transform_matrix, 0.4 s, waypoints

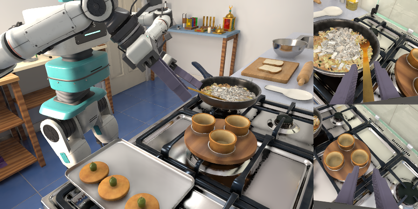R 656 -314 264, 56 31 -77, 49 -87 0, 30. L 602 19 144, 81 18 -56, 42 -85 33, 36. Base. Camera 811 -785 493, -38 80 -47, 91 42 -3
right matrix: 0.667 0.494 0.558 0.656 0.382 -0.869 0.314 -0.314 0.640 0.004 -0.768 0.264; gripper: 0.030
left matrix: 0.412 0.419 0.809 0.602 0.500 -0.846 0.183 0.019 0.762 0.330 -0.558 0.144; gripper: 0.036
base: 0.000 0.000 0.000

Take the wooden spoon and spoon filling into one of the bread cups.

right matrix: 0.667 0.494 0.558 0.657 0.381 -0.869 0.314 -0.314 0.640 0.003 -0.768 0.264
left matrix: 0.416 0.425 0.804 0.598 0.508 -0.842 0.182 0.007 0.754 0.333 -0.566 0.118
